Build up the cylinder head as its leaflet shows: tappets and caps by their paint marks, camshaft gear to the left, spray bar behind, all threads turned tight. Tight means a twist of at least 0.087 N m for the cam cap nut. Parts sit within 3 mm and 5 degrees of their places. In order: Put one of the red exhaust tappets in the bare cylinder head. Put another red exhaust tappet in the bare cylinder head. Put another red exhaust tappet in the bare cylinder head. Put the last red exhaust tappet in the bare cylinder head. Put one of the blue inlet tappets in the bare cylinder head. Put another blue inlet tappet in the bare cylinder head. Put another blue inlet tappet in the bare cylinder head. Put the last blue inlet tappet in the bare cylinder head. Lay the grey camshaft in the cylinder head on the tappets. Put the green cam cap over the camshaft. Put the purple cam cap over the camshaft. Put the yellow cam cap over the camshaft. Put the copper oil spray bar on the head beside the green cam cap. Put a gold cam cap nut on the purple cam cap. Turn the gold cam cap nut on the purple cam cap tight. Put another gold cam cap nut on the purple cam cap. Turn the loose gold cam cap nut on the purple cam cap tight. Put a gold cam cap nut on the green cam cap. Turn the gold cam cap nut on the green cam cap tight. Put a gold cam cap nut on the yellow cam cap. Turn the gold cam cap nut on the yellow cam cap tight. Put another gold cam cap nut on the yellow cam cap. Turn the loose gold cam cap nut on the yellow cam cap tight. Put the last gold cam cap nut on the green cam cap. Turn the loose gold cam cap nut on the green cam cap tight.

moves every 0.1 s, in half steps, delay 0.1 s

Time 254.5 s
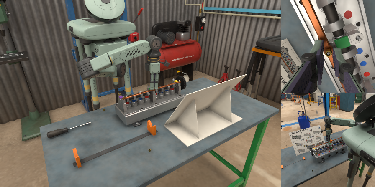C528 R517618495500600500477500597014e433583475

R500500500500380500500e502500500
R500500500500382500500e497490505
R500500500500380500500e498496502
R500500500500378500500e502502500
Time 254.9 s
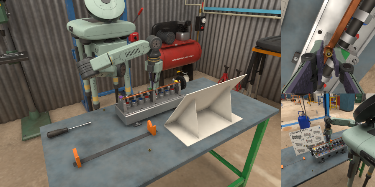C528 R517618495500600500411500546014e433583475

R500500500500380500500e502500500
R500500500498382500500e502500500
R500500500498380500500e504504497
R500500500500382502500e502500500
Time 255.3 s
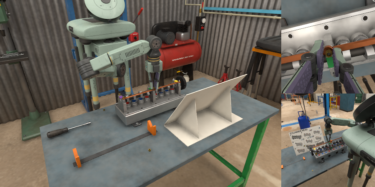C528 R517618495500600500407500463014e433583475

R500500500500382502500e497490505
R500500498500398500500e498500500
R500500498500420500500
R500500498500456500500
